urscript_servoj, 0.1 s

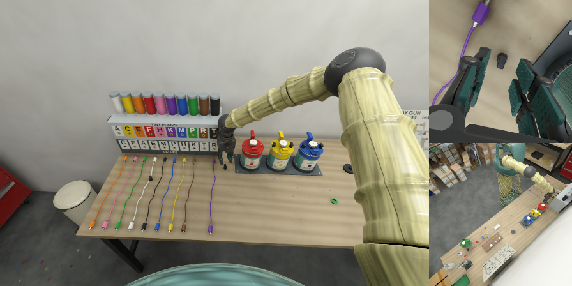R joints 107 15 38 87 -63 -46 40, 798 -61 81, -1 0 -100, 24 -97 0, 36. Torso joints 766. Base. Camera 134 -1 819, 73 0 -68, -1 -100 0
servoj([1.8679, 0.2545, 0.6617, 1.5267, -1.1064, -0.8062, 0.6946])
rq_move(172)
set_torso([0.766])
set_base([0.000, 0.000, 0.0000])

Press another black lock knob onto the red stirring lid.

servoj([1.8651, 0.2510, 0.6572, 1.5259, -1.1119, -0.7970, 0.6958])
set_base([0.000, 0.000, 0.0002])
